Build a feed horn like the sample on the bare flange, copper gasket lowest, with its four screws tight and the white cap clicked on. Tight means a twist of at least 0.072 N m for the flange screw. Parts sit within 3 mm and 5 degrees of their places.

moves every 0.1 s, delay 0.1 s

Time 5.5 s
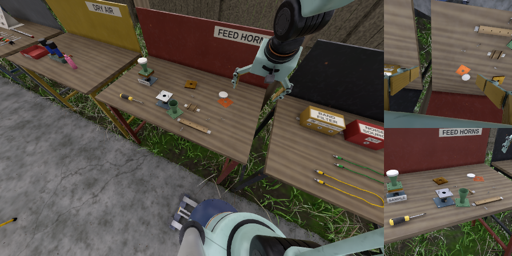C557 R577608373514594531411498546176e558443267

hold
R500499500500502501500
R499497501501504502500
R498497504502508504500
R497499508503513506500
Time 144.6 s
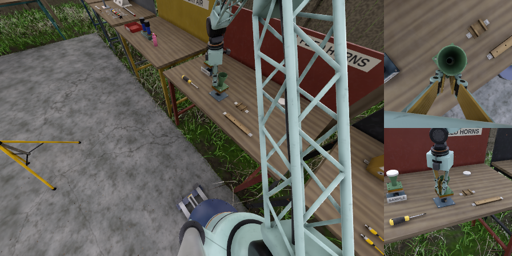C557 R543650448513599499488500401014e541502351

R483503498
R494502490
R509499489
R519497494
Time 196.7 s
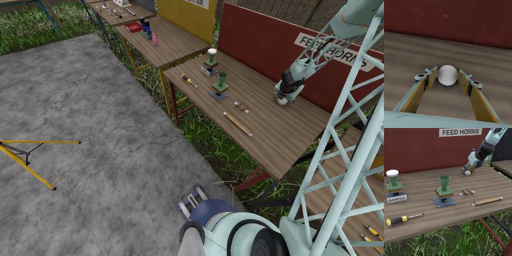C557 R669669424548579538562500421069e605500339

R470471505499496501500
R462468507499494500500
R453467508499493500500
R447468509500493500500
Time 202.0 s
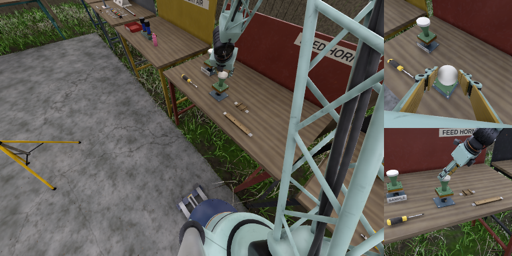C557 R553629445523579556592500461070e542472322

hold
hold
hold
hold
R500491499
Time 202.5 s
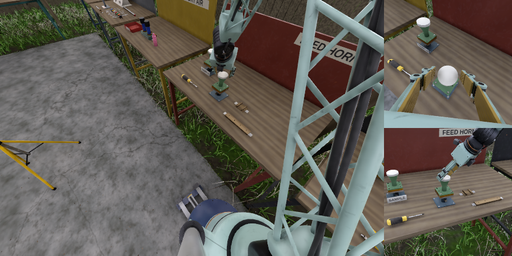C557 R553629445523579556592500461086e542472322

R500484500500500500460
R501487501500500500460
R502497503500500500460
R502501503500500500460
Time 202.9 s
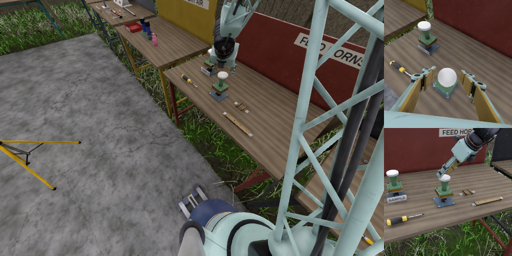C557 R554624445523579556592500461077e542469319

R501500503500500500469
R501502502
R500506501
R500507500
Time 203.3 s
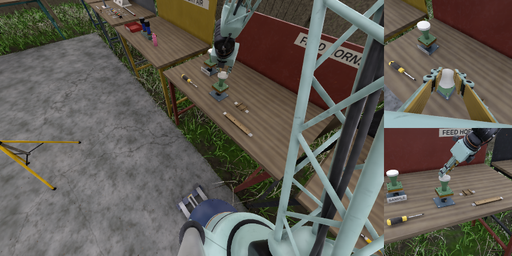C557 R554625446523579556592500461039e543470320

R500507500
R500509500
R500511500
hold
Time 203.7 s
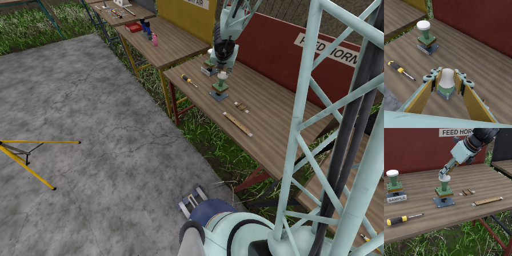C557 R554627446524579557592500461039e543471321

hold
hold
R500505500
R500498499499500500540
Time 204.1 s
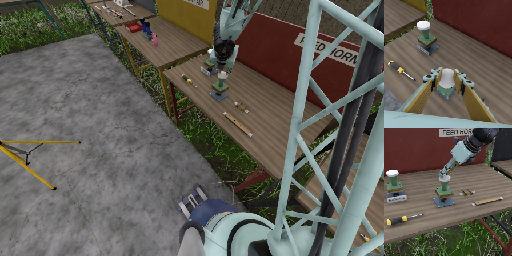C557 R554626446524579557592500461039e542471321

R498484494499500500540
R494468486500500500540
R489458474500500501540
R485459464499500501539
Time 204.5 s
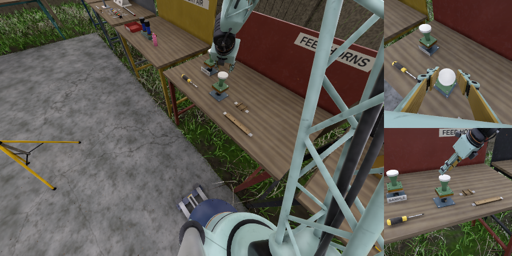C557 R552617442524579557592500461068e542466315

R482467458499500500500
R484478463
R491492480
R498500494
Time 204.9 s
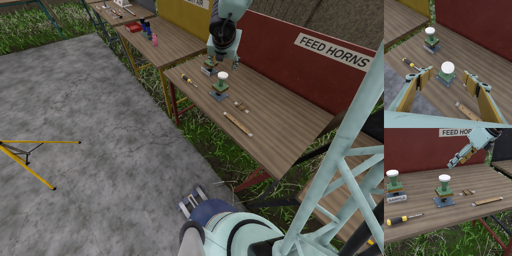C557 R546604426523579557592500462099e541455296

hold
hold
hold
hold
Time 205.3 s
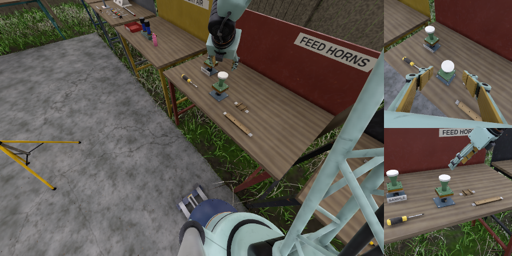C557 R546604425523579556592500462099e540454295

R500500500
hold
hold
hold
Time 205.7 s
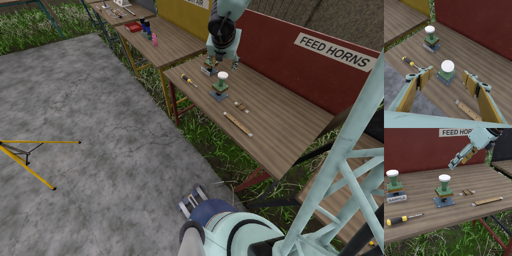C557 R546604426523579556592500461099e540455295

hold
hold
hold
hold
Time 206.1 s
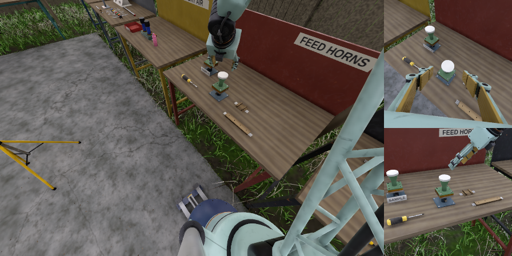C557 R546604426523579556592500461099e540455295

done
